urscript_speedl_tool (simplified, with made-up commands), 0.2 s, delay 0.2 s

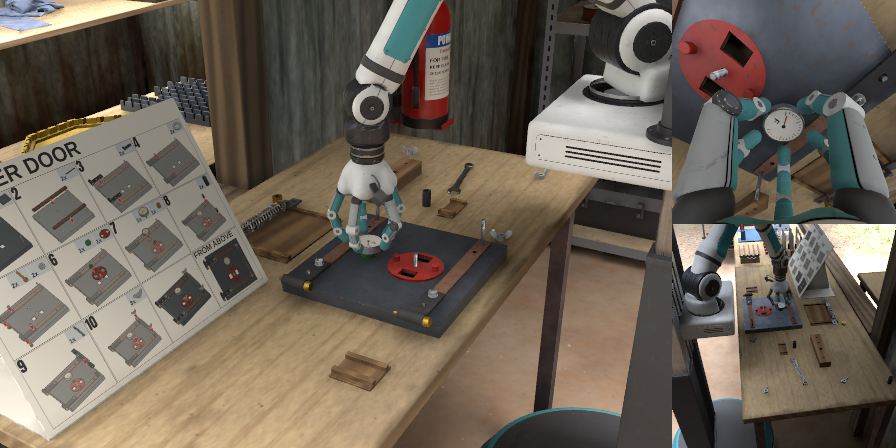R 39 638 1243, 0 100 0, -72 0 70, 61, tips 0 -39 146, 37 -12 147, 23 31 146, -23 31 147, -37 -12 147. Base. Camera 704, -1 44 90, 100 3 0

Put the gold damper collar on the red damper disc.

speedl(in_tool([-0.091, 0.261, -0.008, 0.01, 0.01, -0.50]), a=5)
rq_move(184)
set_thumb([0.000, 0.003, 0.000])
set_index([-0.003, 0.004, 0.000])
set_middle([-0.002, -0.003, 0.000])
set_ring([0.002, -0.001, 0.000])
set_little([0.004, 0.004, 0.000])
set_base([0.000, 0.000, 0.00])
